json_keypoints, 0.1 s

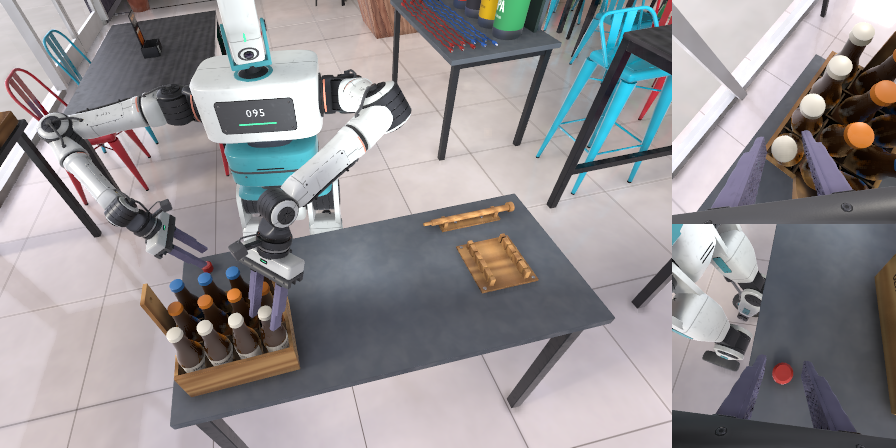R 315 -223 65, -10 49 -87, 98 19 0, 48. L 615 38 216, 35 -24 -91, -57 -82 0, 48. Base. Camera 1031 239 936, -68 -5 -73, 1 100 -7
{"right": {"points": [327.3, -281.2, 168.6, 281.7, -229.2, 64.8, 348.7, -215.9, 64.5]}, "left": {"points": [573.5, 66.8, 324.5, 595.8, 10.2, 215.6, 634.6, 66.5, 215.7]}, "base": [0.0, 0.0, 0.000]}

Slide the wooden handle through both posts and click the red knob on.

{"right": {"points": [327.3, -281.2, 168.8, 281.7, -229.2, 65.0, 348.7, -215.9, 64.7]}, "left": {"points": [572.7, 67.2, 331.6, 594.9, 10.7, 222.6, 633.7, 66.9, 222.7]}, "base": [0.0, -0.1, 0.000]}
